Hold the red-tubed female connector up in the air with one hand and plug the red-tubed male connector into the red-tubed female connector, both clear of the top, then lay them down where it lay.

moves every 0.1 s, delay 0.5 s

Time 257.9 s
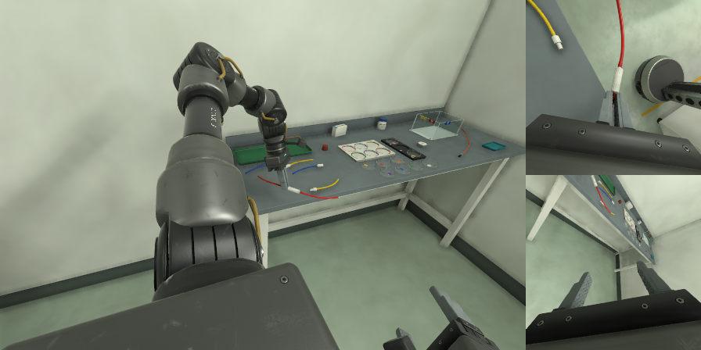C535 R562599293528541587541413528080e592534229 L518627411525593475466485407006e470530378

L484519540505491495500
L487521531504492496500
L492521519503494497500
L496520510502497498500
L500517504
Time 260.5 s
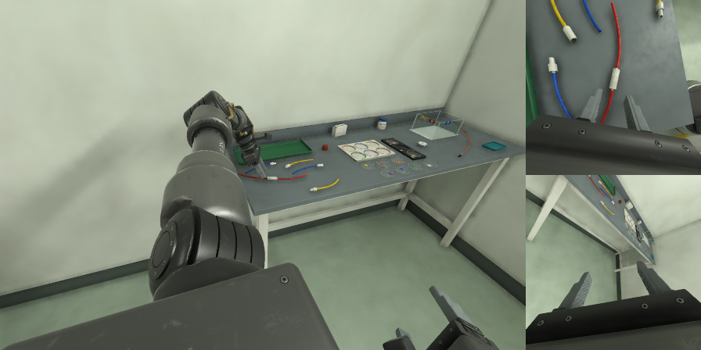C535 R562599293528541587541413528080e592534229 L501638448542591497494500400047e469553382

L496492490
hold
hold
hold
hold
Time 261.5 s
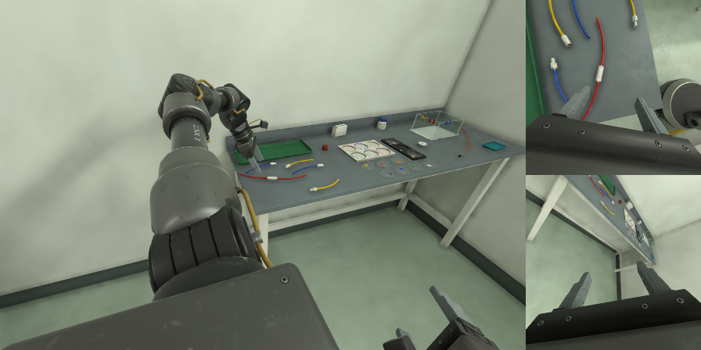C535 R562599293528541587541413528080e592534229 L497625440542591497493500400080e457544378

hold
hold
hold
hold
hold
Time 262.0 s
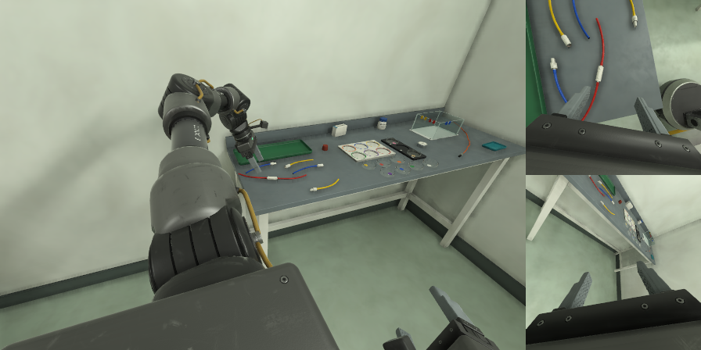C535 R562599293528541587541413528080e592534229 L497625440542591497493500400080e457544378

hold
hold
hold
hold
hold
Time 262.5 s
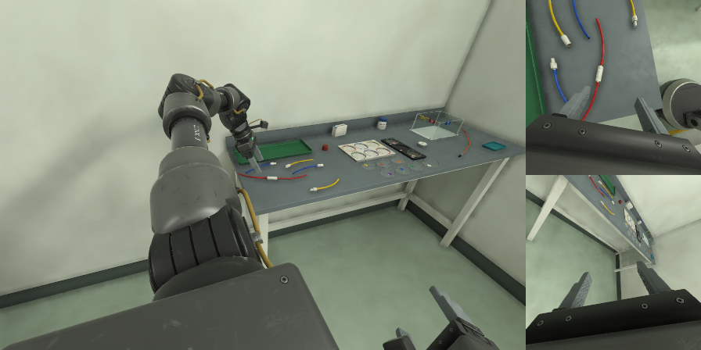C535 R562599293528541587541413528080e592534229 L497625440542591497493500400080e457544378

hold
hold
hold
hold
hold
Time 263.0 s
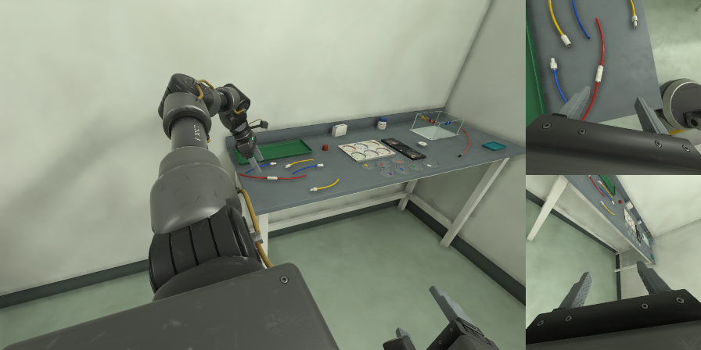C535 R562599293528541587541413528080e592534229 L497625440542591497493500400080e457544378

hold
hold
hold
hold
hold
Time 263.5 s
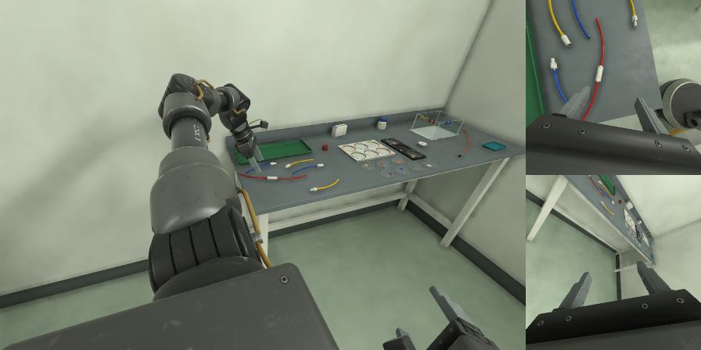C535 R562599293528541587541413528080e592534229 L497625440542591497493500400080e457544378

done
